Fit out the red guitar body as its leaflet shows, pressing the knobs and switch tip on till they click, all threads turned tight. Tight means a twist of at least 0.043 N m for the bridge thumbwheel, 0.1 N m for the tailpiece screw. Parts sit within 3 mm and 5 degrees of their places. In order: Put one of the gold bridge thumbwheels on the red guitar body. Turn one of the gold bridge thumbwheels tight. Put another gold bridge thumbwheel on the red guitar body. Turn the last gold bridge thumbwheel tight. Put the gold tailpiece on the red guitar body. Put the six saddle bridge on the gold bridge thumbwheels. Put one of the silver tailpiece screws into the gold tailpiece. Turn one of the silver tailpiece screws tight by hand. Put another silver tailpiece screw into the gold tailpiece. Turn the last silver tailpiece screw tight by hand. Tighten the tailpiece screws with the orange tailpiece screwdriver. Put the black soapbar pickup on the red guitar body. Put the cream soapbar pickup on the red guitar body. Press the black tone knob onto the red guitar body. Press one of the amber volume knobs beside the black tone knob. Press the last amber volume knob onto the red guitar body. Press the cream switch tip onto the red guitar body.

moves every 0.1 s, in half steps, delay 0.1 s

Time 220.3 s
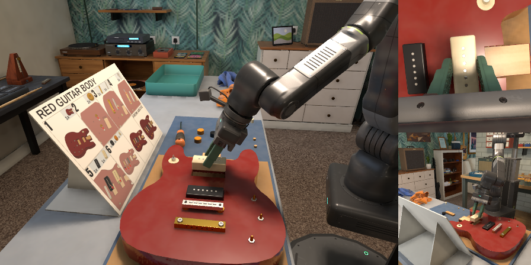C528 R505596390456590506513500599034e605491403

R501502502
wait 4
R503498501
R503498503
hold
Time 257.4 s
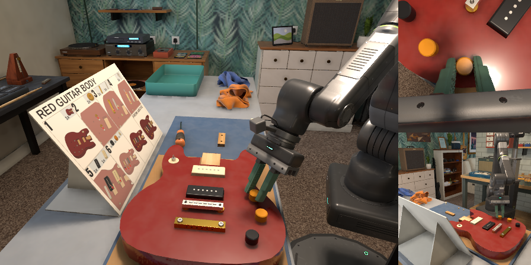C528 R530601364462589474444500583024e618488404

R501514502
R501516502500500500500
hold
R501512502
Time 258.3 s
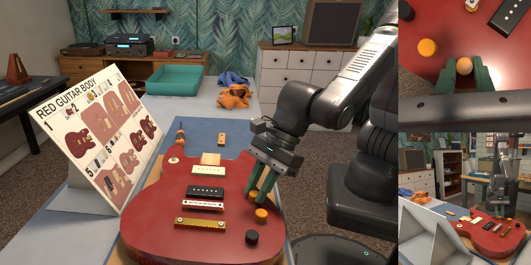C528 R530602364461588474444500583024e617488404

hold
R501496502500500500511
hold
hold
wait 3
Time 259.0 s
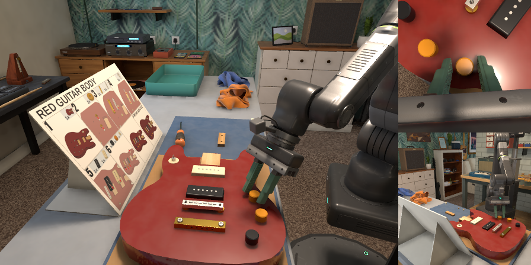C528 R530601364461588474444500583035e617488404

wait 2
R503484501
R503468508500502500500
R508456529500508500500
R514452557500514500500
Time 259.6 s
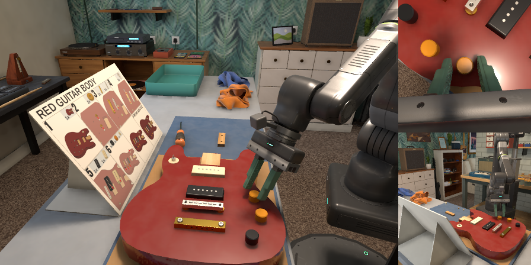C528 R531598364461588474445500583035e620487406

R521462588500524500500
R524480610500530500497
R528494620500532500500
R529498623502534499500
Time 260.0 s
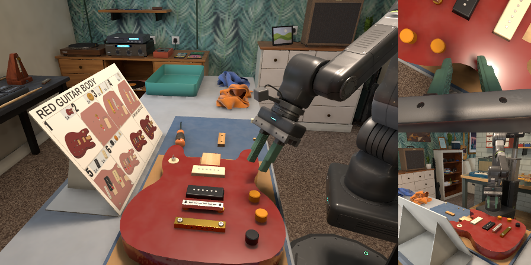C528 R534590382458588480459501591035e632486415

R529500623502534499500
R526502622502534499500
R526502622502534499500
R526500622503534501500
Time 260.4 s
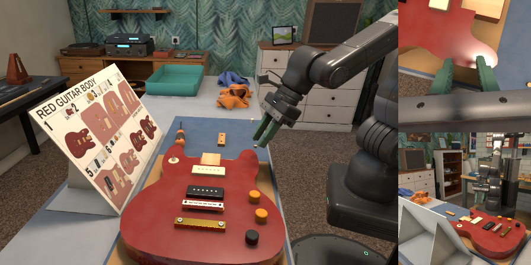C528 R540590408454588491483501598032e643486419

R529500623503534501500
R529500623502534499497
R526502622502534499500
R526502622502534499500
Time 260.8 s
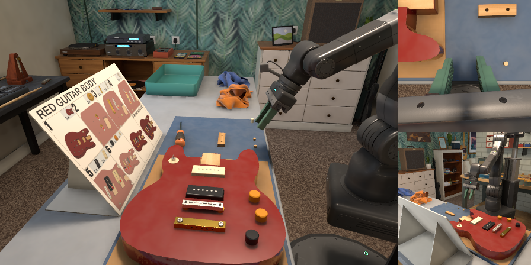C528 R546590435453588503508501600032e648486417

R526502622502536499500
R526502620502534499500
R522506617502532499500
R522514609502530499500
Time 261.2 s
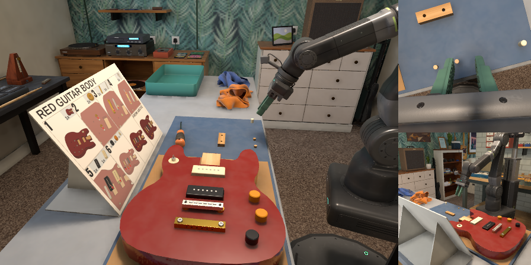C528 R552590461455588514532501595029e644486414

R516528598502526499500
R511542585502522499500
R501552563502518499500
R498554541502510499500
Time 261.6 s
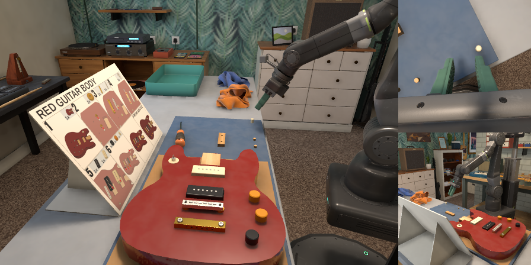C528 R556596482459588523550501587029e632486420

R497544522502504499500
R497528510
hold
hold
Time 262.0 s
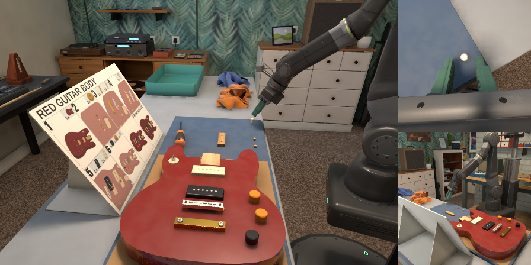C528 R555605488461588525554500584029e622487426

hold
R500500500
hold
R499500498
hold
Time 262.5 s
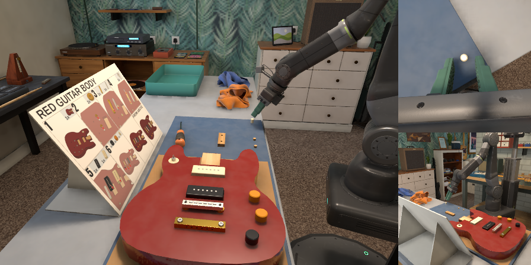C528 R555605488461588525554500584029e622487426

R499500498
hold
hold
R496510501
R493522505
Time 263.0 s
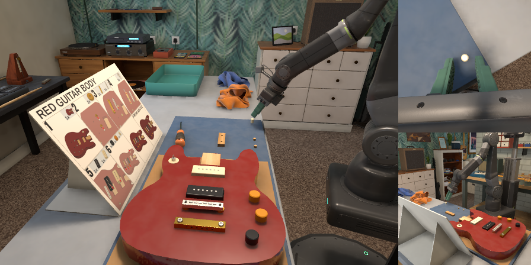C528 R555606488461588526554500584029e621487426

R491528505
R491526505
R491522505
R493516505
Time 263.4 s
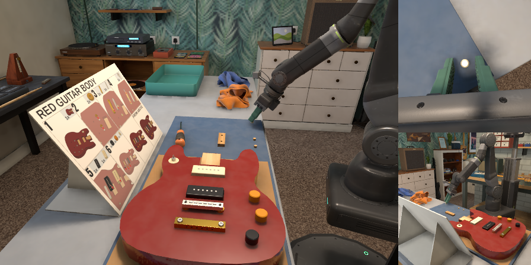C528 R552612489461588525554500584029e616488430

R498508501
R502502499
hold
R500500500500500500471
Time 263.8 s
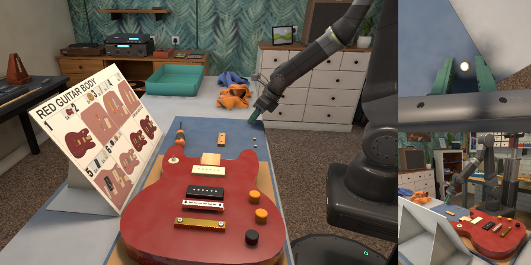C528 R552613490461588525554500584029e613489432

hold
hold
hold
hold
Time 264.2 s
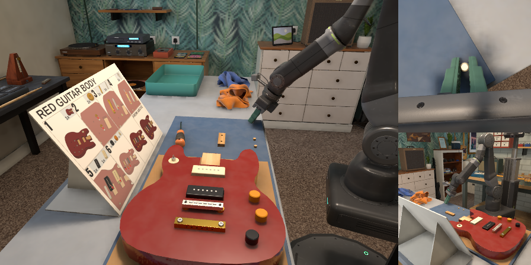C528 R552614490461588525554500584011e613489432

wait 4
R502498499
hold
R501498497
hold
hold
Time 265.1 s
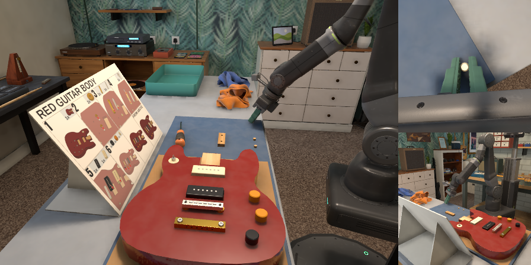C528 R552613490461588525554500584011e613489432

hold
R502484499
R500466500
R496440495
R488420485500498500500
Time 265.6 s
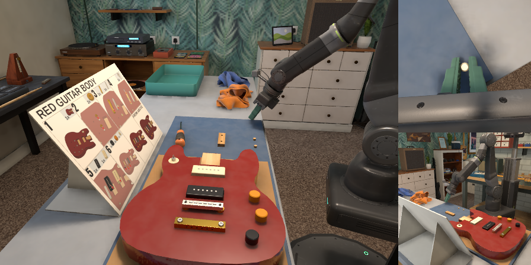C528 R552608490461588525554500584011e616488430

R469416460500490500500
R448426436500484500500
R433452420500480500500
R426476410498476501500
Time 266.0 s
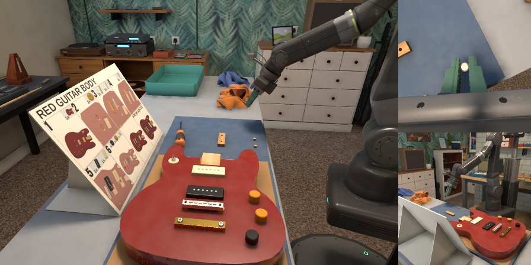C528 R544591479459588523547499588011e627486422

R420492405498474501500
R420498405498474501500
R422500405498476501500
R421502403498476501500
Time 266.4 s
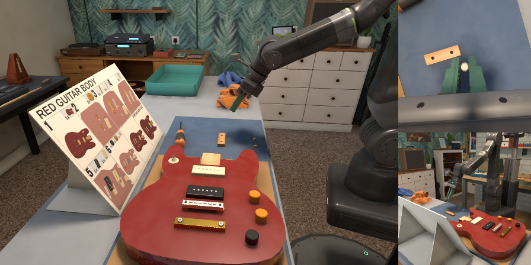C528 R526589459456588514530500595011e624486420

R421502403498474501500
R422502405498474501500
R422502405499476503500
R420500405499476503500
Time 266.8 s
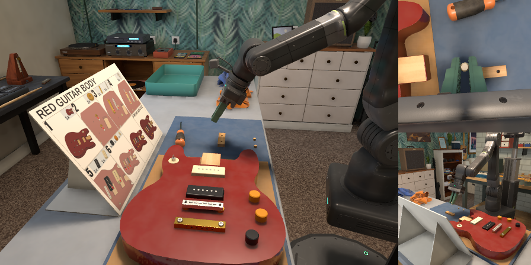C528 R509589438454589506512500599011e614488418

R422500407500474500500
R425504408500476500500
R429506413498478501500
R436510421498480501500
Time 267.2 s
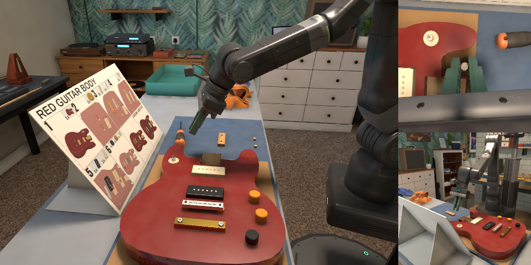C528 R492590418454589498495499600011e601491413

R448516436499482503500
R460522453499486503500
R477522472498492501500
R492518488500496500500
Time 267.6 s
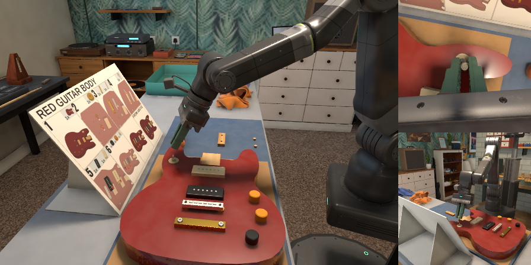C528 R482594405454588492483500599011e591496408

R499508498
hold
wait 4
R505498502
hold
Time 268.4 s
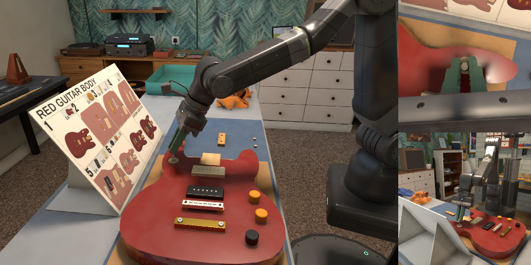C528 R481596404454588492482500598011e588497408

R503498501
hold
hold
R503500501
R503502501
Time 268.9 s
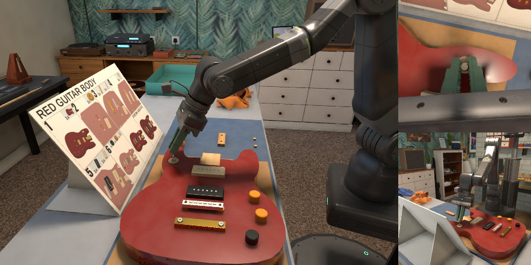C528 R481596404454588492482500598011e588497408

R502504499
R502506499
R503508501
R501508502
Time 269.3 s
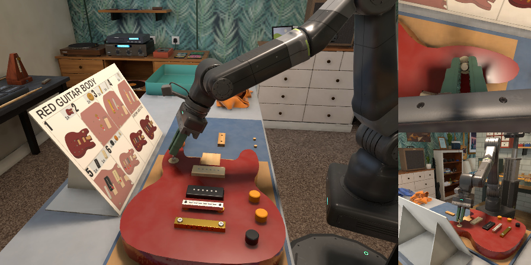C528 R481597404454588492482500598011e588498408

R501506502
R503508501
R503512501
R503516501
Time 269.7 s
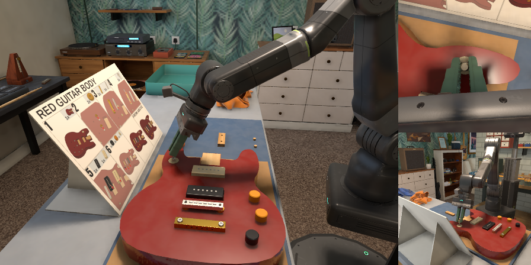C528 R481598404453588492482500598011e587498408

R503520501
R503524501
R503526501
hold
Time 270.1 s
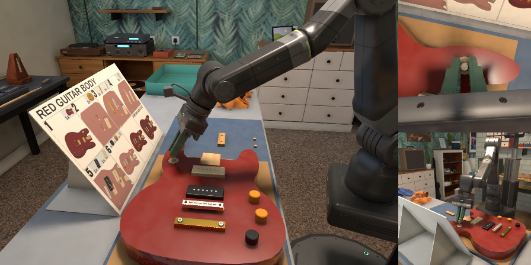C528 R481598404452587491482500598011e587498408

hold
R498504501
R498498501
R498496501
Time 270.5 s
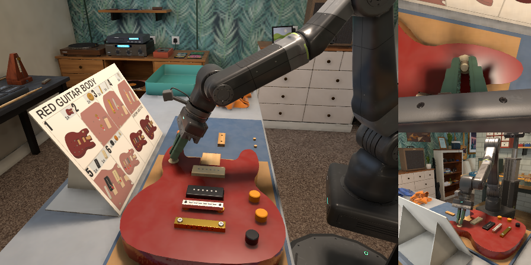C528 R482600404454588492482500598011e586498407

R498494501
hold
hold
hold
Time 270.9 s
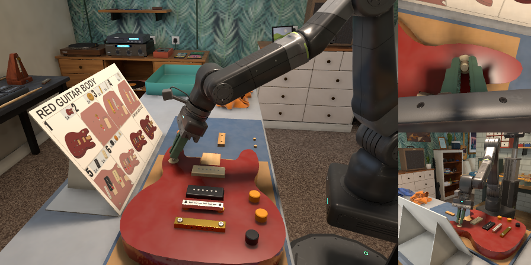C528 R482600404454589492482500598011e586498407

R498498501
R498494501
R498488501
R498486501
R503486501
